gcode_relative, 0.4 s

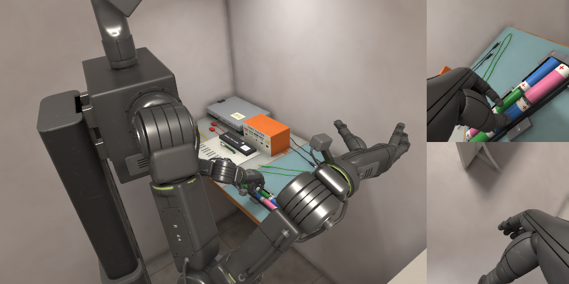R 395 -367 502, 61 78 13, 79 -60 -9, 81, tips 13 -10 103, 18 89 104, 3 90 105, -11 90 102, -24 88 86. L 390 64 35, 17 10 -98, -96 -19 -19, 4, tips 12 -28 105, 13 -53 105, 6 -37 62, -8 -34 55, -18 -33 50. Base. Camera -10 -726 805, 27 81 -52, 92 -38 -12

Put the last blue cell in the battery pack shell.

T2 G91 G1 X0.5 Y-0.8 Z5.4 A-0.3 B1.9 C-0.9 S0.0
T2 M100 (thumb) 0.1 -6.0 -0.9
T2 M100 (index) 1.2 5.9 0.1
